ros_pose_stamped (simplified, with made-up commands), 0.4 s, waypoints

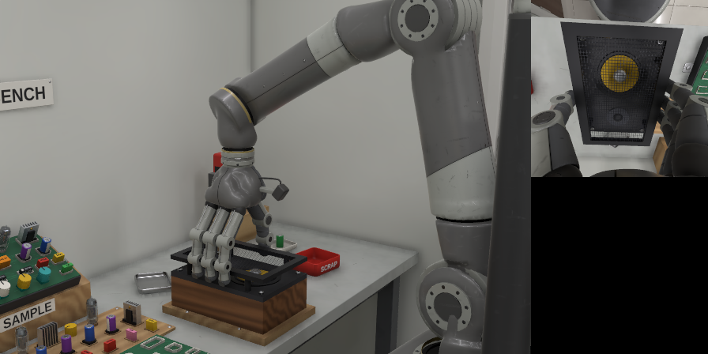R 504 19 910, 0 0 -100, -12 99 0, 137, tips 0 -83 175, 30 78 178, 0 78 178, -30 78 178. Base. Camera -342 869 1341, 66 -72 -23, -74 -68 1
pose: {position: {x: 0.5040, y: 0.0192, z: 0.9101}, orientation: {x: -0.060, y: 0.998, z: 0.000, w: 0.000}}
gripper: {position: 0.1374}
thumb: {thumb_x: 0.0000, thumb_y: -0.0827, thumb_z: 0.1754}
index: {index_x: 0.0303, index_y: 0.0779, index_z: 0.1777}
middle: {middle_x: 0.0000, middle_y: 0.0780, middle_z: 0.1776}
ring: {ring_x: -0.0303, ring_y: 0.0781, ring_z: 0.1776}
base: {forward: 0.0000, left: 0.0000, turn_left: 0.000}

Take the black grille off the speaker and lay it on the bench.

pose: {position: {x: 0.5040, y: 0.0192, z: 0.9109}, orientation: {x: -0.065, y: 0.998, z: -0.001, w: 0.001}}
gripper: {position: 0.1174}
thumb: {thumb_x: 0.0000, thumb_y: -0.0320, thumb_z: 0.1769}
index: {index_x: 0.0303, index_y: 0.0488, index_z: 0.1804}
middle: {middle_x: 0.0000, middle_y: 0.0490, middle_z: 0.1803}
ring: {ring_x: -0.0303, ring_y: 0.0482, ring_z: 0.1803}
base: {forward: -0.0002, left: 0.0000, turn_left: 0.000}
